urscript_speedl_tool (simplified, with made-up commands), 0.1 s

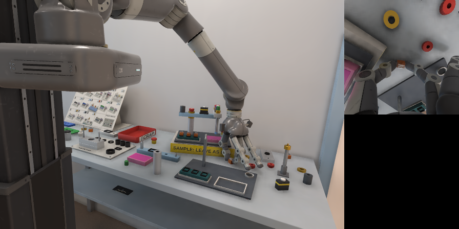R 265 360 840, 3 100 -6, 41 -7 -91, 22, tips 0 -26 175, 30 122 160, 0 20 176, -30 124 158. Base. Camera 385, 1 21 98, 100 -4 0

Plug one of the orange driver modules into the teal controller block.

speedl(in_tool([0.000, 0.000, 0.000, 0.00, 0.00, 0.00]), a=5)
rq_move(252)
set_thumb([0.000, 0.049, -0.023])
set_index([0.000, -0.037, 0.026])
set_middle([0.000, -0.076, -0.033])
set_ring([0.000, 0.000, 0.000])
set_base([0.000, 0.000, 0.00])
